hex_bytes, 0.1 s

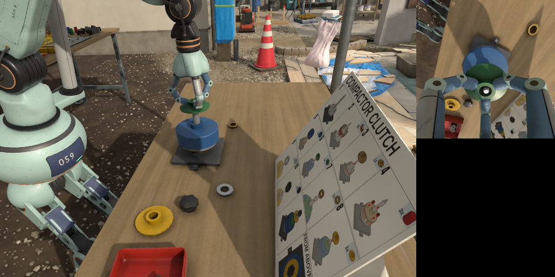R -57 320 702, 1 100 0, 98 -1 -21, 28, tips 0 -23 131, 19 11 131, -18 11 131. Base. Camera 480, -3 52 85, 100 6 0

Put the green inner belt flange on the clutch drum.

8007FE84C800800800E88800800800800800800800800800800800800
